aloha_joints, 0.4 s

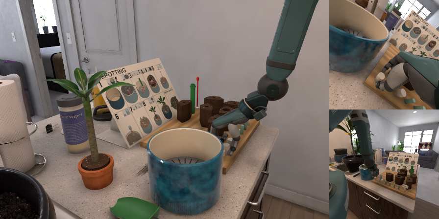R joints -39 37 134 -28 13, 391 300 974, -7 12 -99, 87 48 0, 19, tips 15 23 124, 16 70 125, 6 43 74. Torso joints 789. Base. Camera -84 759 1358, 82 -45 -36, -49 -87 -3
[-0.686, 0.640, 2.339, -0.493, 0.226, 0.20, 0.015, 0.023, 0.124, 0.016, 0.070, 0.125, 0.006, 0.043, 0.074, 0.789, 0.000, 0.000, 0.000]

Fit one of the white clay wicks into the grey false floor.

[-0.687, 0.658, 2.335, -0.508, 0.226, 0.11, 0.015, 0.028, 0.124, 0.016, 0.063, 0.125, 0.006, 0.043, 0.074, 0.790, 0.000, 0.000, 0.000]
